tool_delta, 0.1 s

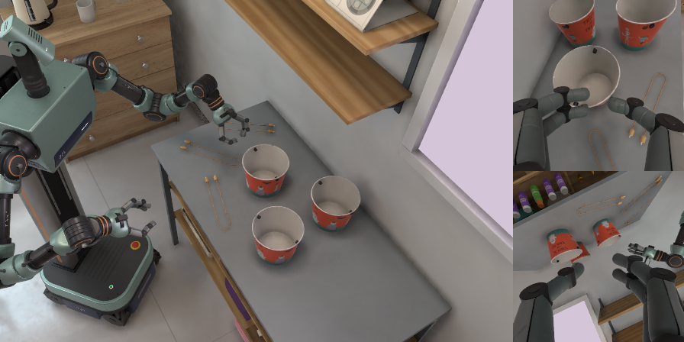R -287 1277 857, 66 48 57, -43 -39 82, 38, tips 0 -28 145, 12 27 146, -12 27 146. L -8 1338 1248, 56 73 -39, -71 19 -67, 21, tips 0 20 130, 12 -18 130, -12 -18 130. Base. Camera 1576, 3 77 63, 100 -4 0

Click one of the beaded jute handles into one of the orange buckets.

R500501500500500500501t500500501i500500500m500500500 L499499499500500500501t500500500i500499500m500499500 B548471542
